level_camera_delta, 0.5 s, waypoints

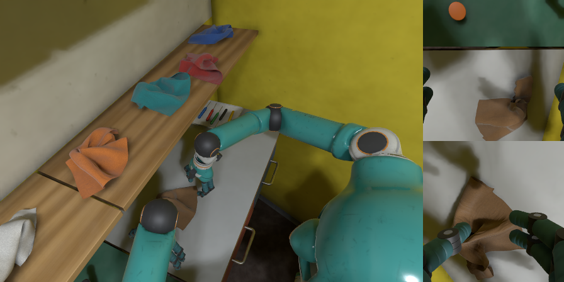R -104 729 504, -23 97 10, 68 24 -70, 40, tips 0 -33 146, 12 25 147, -12 25 147. L -199 668 267, -28 95 13, -86 -30 40, 126, tips 0 75 145, 12 -74 147, -12 -74 147. Base. Camera 1659, -5 71 70, 100 7 0

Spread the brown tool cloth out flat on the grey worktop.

R477519472495515495478t500517497i500491498m500491498 L500500500500500500500 B500500500
